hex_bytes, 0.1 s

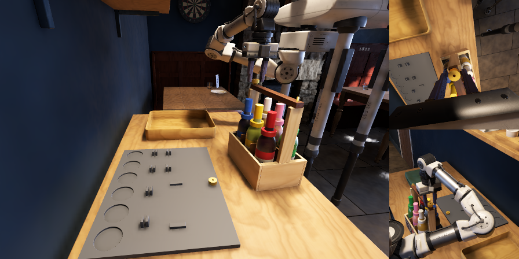R 228 113 740, 0 100 0, 99 0 14, 36. Base. Camera 427, 1 40 92, 100 -2 0

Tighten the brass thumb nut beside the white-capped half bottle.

8008047FE8017FF80BFFF800800800
